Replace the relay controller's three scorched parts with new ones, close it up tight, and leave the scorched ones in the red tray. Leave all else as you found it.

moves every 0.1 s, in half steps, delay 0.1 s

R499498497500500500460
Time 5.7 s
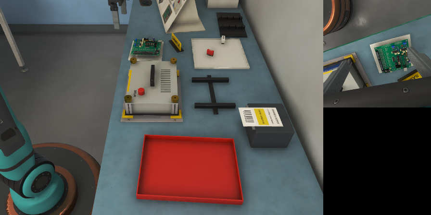C545 R458629499500600500511500599110

R504502482500528500460
R514510456500570500460
R521518431500610500465
R527524414500630500500
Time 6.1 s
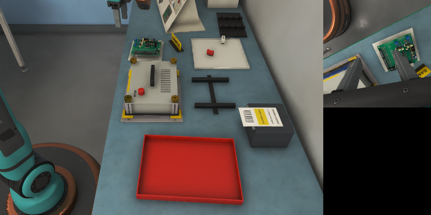C545 R460630496500600500532500595048

R528526410500636500500
R530526411498638499500
R530524411498638499500
R530526411498638499500
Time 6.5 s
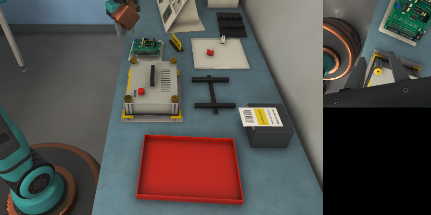C545 R465635480500600500593500536042

R529526413500636500500
R527524418500636500500
R521516437500610500500
R510508461498568499500
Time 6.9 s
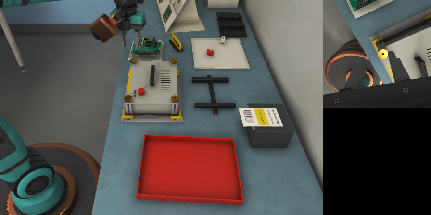C545 R470639468500600500595500469042

hold
hold
hold
hold
hold
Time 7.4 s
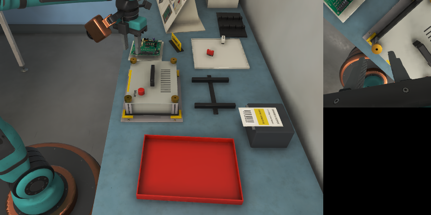C545 R471640465500600500587500450042

hold
R496496499
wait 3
R499500497
R500518500
R502538501
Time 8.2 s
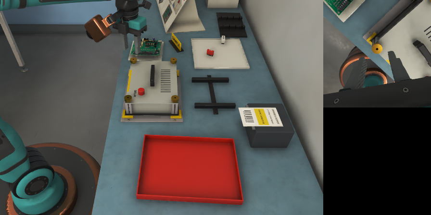C545 R471640464500600500587500450042

R501552503
R500554500
R498546499
R496536499
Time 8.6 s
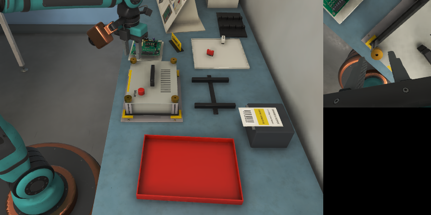C545 R471647465500600500587500450042

R498522499
hold
hold
hold
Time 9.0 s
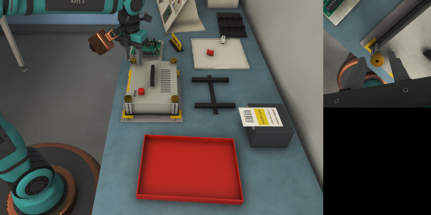C545 R471653465500600500587500450042

hold
R499498497502500501460
R499498497502500501460
R497498497500500500473
hold
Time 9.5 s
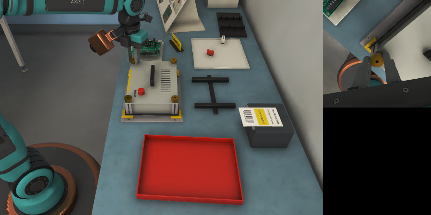C545 R471653465500600500587500450024

R498498499500480500500
R498498499500446500500
R498498499500408500500
R498498499500380500500
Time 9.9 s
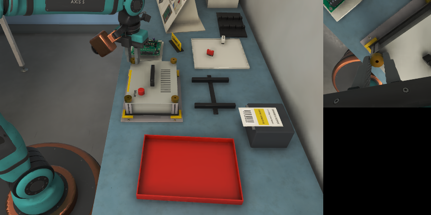C545 R471653465500600500594500465024

R498498499500366500500
R498496499500362500500
R498496499500360500500
R498496499500360500500
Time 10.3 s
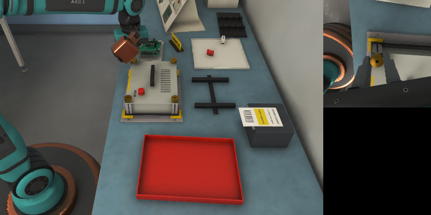C545 R471653465500600500592500538024

R496496499500358500500
R496496499500358500500
R496496499500358500500
R496496499500360500500
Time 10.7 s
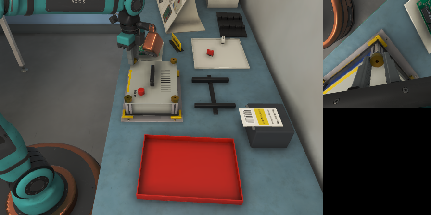C545 R471653465500600500526500597024

R496496499500360500500
R496496499500360500500
R497496497500358500500
R497496497500358500500
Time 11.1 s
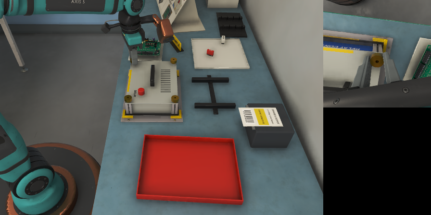C545 R471653465500600500448500586024

R497496497500358500500
R497496497500360500500
R497496497500360500500
R497496497500360500500
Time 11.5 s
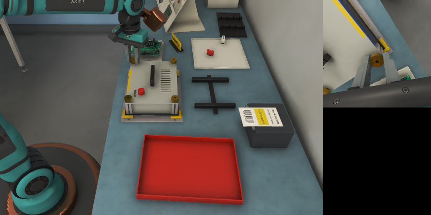C545 R471653465500600500402500521024

R497496497500358500500
R497496497500358500500
R497496497500358500500
R499496497500358500500
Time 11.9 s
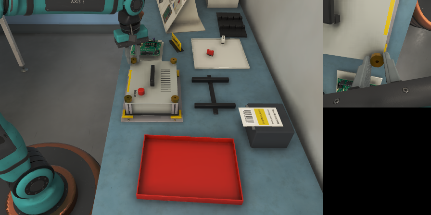C545 R471653465500600500418500443024

R499496497500360500500
R499496497500360500500
R499496497500360500500
R499496497500358500500
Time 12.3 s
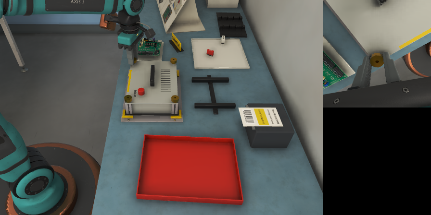C545 R471653465500600500484500401024

R499496497500368500500
R499496497500408500500
R499496497500452500500
hold
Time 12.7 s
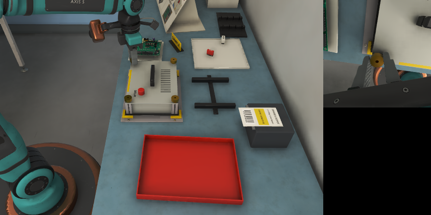C545 R471653465500600500543500410024

hold
hold
R498496499500506500510
R498496499500536500509
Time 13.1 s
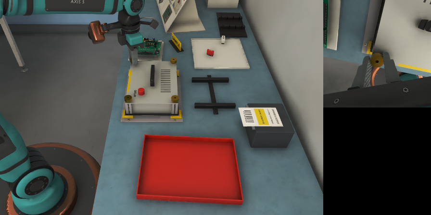C545 R471653465500600500544500410026

R498496499500572500500
R499498497500608500500
R499498497500628500500
R499498497500638500500
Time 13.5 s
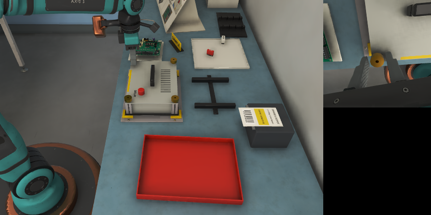C545 R471652465500600500504500400033

R498498499500640500500
R498498499501642498500
R496498499501642498500
R496496499501642498500
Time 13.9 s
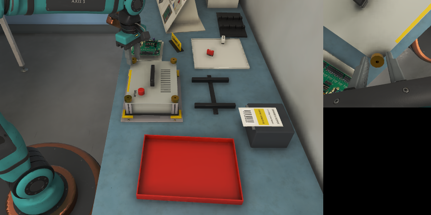C545 R471652465500600499424500435033

R497496497501640498500
R499498497500640500500
R499498497501640498500
R498498499501642498500
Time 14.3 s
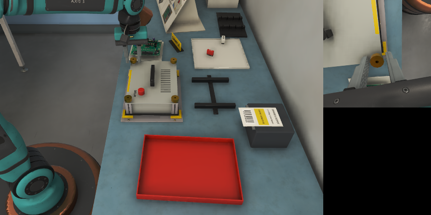C545 R471652465500600500401500510033

R498496499501642498500
R498498499500642500500
R498498499500640500500
R498498499500640500500
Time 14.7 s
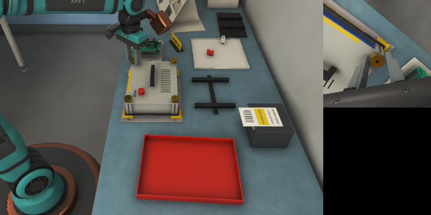C545 R471652465500600500439500580033

R498496499500640500500
R497496497500640500500
R499498497498642499500
R499498497498642499500
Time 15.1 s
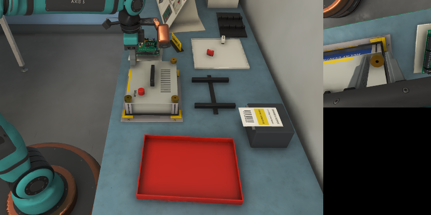C545 R471652465500600500516500599033

R498498499498642499500
R498498499500640500500
R496498499500640500500
R498498499500640500500
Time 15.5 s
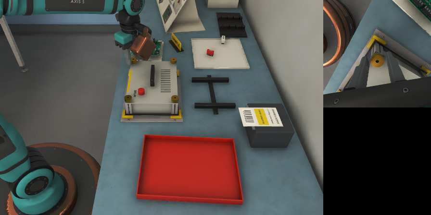C545 R471652465500600500583500557033

R498498499500640500500
R498498499500642500500
R498498499500640500500
R499496497499614502500
